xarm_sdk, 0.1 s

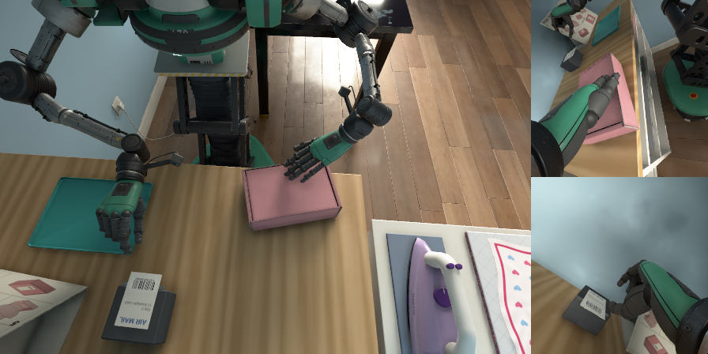R 585 -75 964, 76 4 -65, 65 4 76, 21, tips 15 22 125, 15 72 125, 6 43 74, -10 40 66, -21 39 60. L 310 360 866, -1 1 -100, -36 93 1, 28, tips 55 -104 74, 27 -144 96, 4 -150 106, -18 -145 97, -40 -122 85. Base. Camera 730 230 1551, -47 -3 -88, -3 100 -2
right.set_servo_cartesian([585.3, -75.1, 964.4, 130.3, 0.1, 93.2])
right.set_gripper_position(184)
right.move_thumb(14.9, 21.8, 124.8)
right.move_index(15.2, 71.7, 125.0)
right.move_middle(6.4, 43.4, 73.9)
right.move_ring(-9.9, 40.2, 66.0)
right.move_little(-21.4, 38.8, 60.0)
left.set_servo_cartesian([310.2, 359.6, 866.3, 179.2, -0.5, -159.1])
left.set_gripper_position(248)
left.move_thumb(55.0, -103.7, 74.4)
left.move_index(26.9, -143.8, 96.3)
left.move_middle(3.7, -149.6, 106.3)
left.move_ring(-17.6, -144.9, 97.0)
left.move_little(-40.4, -122.4, 85.4)
base.move(0.0, 0.0, 0.0)

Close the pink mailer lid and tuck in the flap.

right.set_servo_cartesian([585.7, -74.6, 964.1, 130.4, 0.1, 93.2])
right.set_gripper_position(183)
right.move_thumb(15.1, 21.5, 124.5)
right.move_index(15.1, 71.9, 125.0)
right.move_middle(6.3, 44.3, 74.1)
right.move_ring(-9.9, 40.2, 66.1)
right.move_little(-21.1, 38.9, 60.1)
left.set_servo_cartesian([309.4, 361.8, 866.0, 177.9, -0.8, -159.0])
left.set_gripper_position(115)
left.move_thumb(55.3, -103.4, 74.3)
left.move_index(27.2, -143.7, 97.1)
left.move_middle(4.7, -140.6, 114.3)
left.move_ring(-17.5, -145.9, 96.9)
base.move(0.1, -0.2, 0.0)
